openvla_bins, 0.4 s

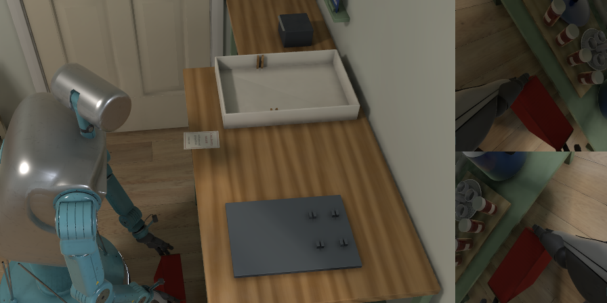R -234 499 2044, 16 -39 91, 33 89 32, 29, tips 56 104 75, 27 143 97, 4 153 102. L -250 431 2105, 44 85 -28, -18 -22 -96, 29, tips 55 -104 74, 27 -143 97, 4 -153 102. Base. Camera 2049, 1 -68 -73

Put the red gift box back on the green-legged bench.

128 128 128 128 128 128 39 128 128 128 128 128 128 128 129 128 128 128 128 128 128 128 38 128 128 128 128 128 128 128 129 129 125 126 120
